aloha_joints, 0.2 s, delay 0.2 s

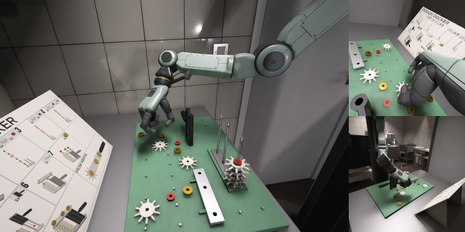R joints 16 33 61 37 -85 -54, 693 -29 99, -17 16 -97, 73 68 -1, 27, tips 22 24 129, 22 88 131, 8 52 90, -13 48 79. Torso joints 816. Base. Camera 631 481 422, 2 -89 -46, -100 0 -4
[0.278, 0.577, 1.073, 0.651, -1.486, -0.949, 0.23, 0.022, 0.024, 0.129, 0.022, 0.088, 0.131, 0.008, 0.052, 0.090, -0.013, 0.048, 0.079, 0.816, 0.000, 0.000, 0.000]

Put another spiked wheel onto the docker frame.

[0.285, 0.624, 0.818, 0.676, -1.300, -1.095, 0.23, 0.023, 0.024, 0.129, 0.023, 0.088, 0.131, 0.008, 0.052, 0.090, -0.013, 0.048, 0.079, 0.816, 0.000, 0.000, 0.000]
